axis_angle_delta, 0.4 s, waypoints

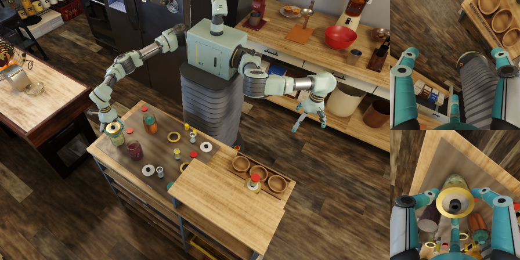R 640 -247 131, 0 0 -100, -100 -1 0, 67, tips 0 -41 146, 36 21 146, -36 21 146. L 162 587 281, 0 0 -100, 96 -27 0, 142, tips 0 82 147, 71 -41 147, -71 -41 147. Base. Camera 1094 626 1221, -50 -36 -79, -57 82 -1

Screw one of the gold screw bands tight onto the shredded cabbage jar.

right position: -0.1 0.0 -1.3; rotation: -0.05 0.99 -0.12 0.3; gripper: 5.2; thumb: 0.0 3.0 -1.0; index: -3.6 -2.2 -1.6; middle: 3.6 -2.1 -1.6
left position: 0.1 0.0 0.0; rotation: 0.00 0.98 -0.21 0.1
base: 0.0 0.0 0.0
